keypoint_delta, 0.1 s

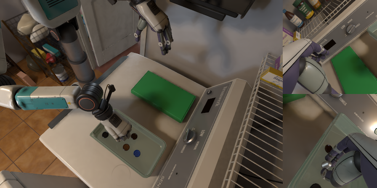R -48 598 186, 0 100 -1, 83 0 -56, 16, tips 15 33 122, 21 67 123, 4 60 123, -12 58 119, -28 60 108. L 50 343 415, 0 100 0, -82 0 57, 93, tips 15 10 122, 21 -103 119, 4 -105 123, -13 -106 119, -28 -101 98. Camera 618, 4 85 52, 100 -5 0

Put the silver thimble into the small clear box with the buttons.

R500501500483500512517500489t500487499i500507500m500511500r500516500l499512500 L500500500
